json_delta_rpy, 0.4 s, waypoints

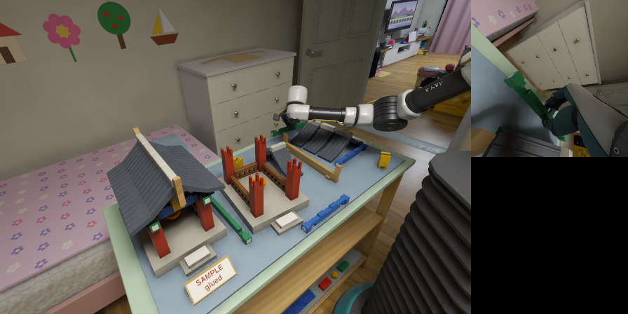R 393 -655 59, -39 -24 -89, 52 -85 0, 7, tips 15 35 124, 24 57 125, 6 57 125, -10 42 57, -22 41 51. Base. Camera 541 341 545, 11 -83 -55, -99 -8 -7

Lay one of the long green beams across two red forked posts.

{"arm": {"position": {"x": 27.0, "y": 30.1, "z": 28.5}, "rotation": {"roll": 0.0, "pitch": -0.7, "yaw": 8.7}, "grip": 0.00, "thumb": {"thumb_x": 2.5, "thumb_y": 22.6, "thumb_z": -8.9}, "index": {"index_x": -2.4, "index_y": -11.4, "index_z": -4.7}, "middle": {"middle_x": 0.0, "middle_y": -10.0, "middle_z": -5.0}, "ring": {"ring_x": 0.0, "ring_y": 2.0, "ring_z": -1.0}, "little": {"little_x": 0.4, "little_y": 0.2, "little_z": -0.2}}}
